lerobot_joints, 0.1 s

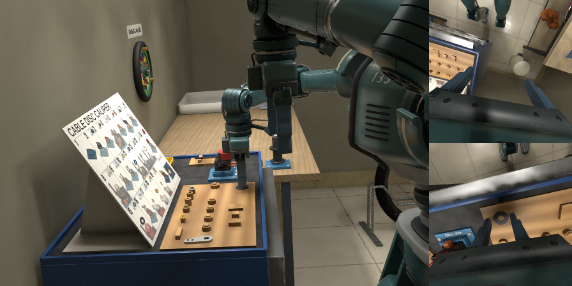R joints 72 68 -77 123 83 -91 58, 371 -279 32, 0 0 -100, 7 100 0, 41. L joints 132 50 -98 120 -54 98 -110, 326 183 263, 0 0 -100, 0 100 0, 110. Torso joints 460. Base. Camera 419 953 466, 1 -97 -26, -100 1 -8
{"right_j1.pos": 72.3, "right_j2.pos": 68.1, "right_j3.pos": -76.9, "right_j4.pos": 122.9, "right_j5.pos": 82.7, "right_j6.pos": -90.7, "right_j7.pos": 57.9, "right_grip.pos": 37, "left_j1.pos": 132.5, "left_j2.pos": 50.3, "left_j3.pos": -98.1, "left_j4.pos": 119.6, "left_j5.pos": -54.4, "left_j6.pos": 98.3, "left_j7.pos": -110.0, "left_grip.pos": 100, "t1.pos": 459.6, "forward.pos": 0.0, "left.pos": 0.0, "turn_left.pos": 0.0}

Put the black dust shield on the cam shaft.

{"right_j1.pos": 71.9, "right_j2.pos": 68.1, "right_j3.pos": -77.1, "right_j4.pos": 122.8, "right_j5.pos": 82.2, "right_j6.pos": -90.2, "right_j7.pos": 57.8, "right_grip.pos": 37, "left_j1.pos": 132.5, "left_j2.pos": 50.3, "left_j3.pos": -98.1, "left_j4.pos": 119.6, "left_j5.pos": -54.4, "left_j6.pos": 98.3, "left_j7.pos": -110.0, "left_grip.pos": 100, "t1.pos": 459.6, "forward.pos": 0.0, "left.pos": 0.0, "turn_left.pos": 0.0}
